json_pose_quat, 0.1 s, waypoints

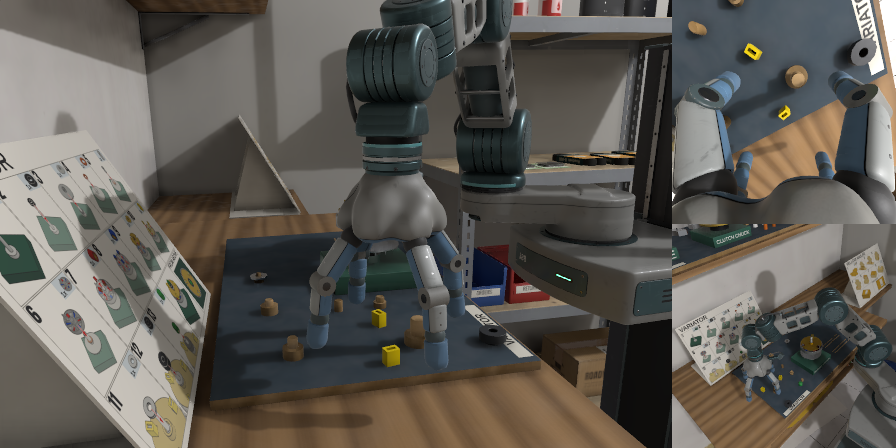R 522 254 928, 0 0 -100, -17 99 0, 150, tips 0 -84 158, 85 0 158, 0 85 158, -85 0 158. Base. Camera 693 725 1154, -23 -94 -24, -97 24 -2
{"arm": {"position": [0.522, 0.254, 0.928], "rotation": [0.001, -0.085, 0.996, -0.001], "gripper": 0.150, "thumb": [0.000, -0.084, 0.158], "index": [0.085, 0.000, 0.158], "middle": [0.000, 0.085, 0.158], "ring": [-0.085, 0.000, 0.158]}, "base": [0.000, 0.000, 0.000]}

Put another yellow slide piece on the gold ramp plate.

{"arm": {"position": [0.519, 0.244, 0.940], "rotation": [0.001, -0.054, 0.999, -0.001], "gripper": 0.126, "thumb": [0.000, -0.070, 0.158], "index": [0.070, 0.000, 0.158], "middle": [0.000, 0.071, 0.158], "ring": [-0.071, 0.000, 0.158]}, "base": [0.001, 0.000, 0.000]}
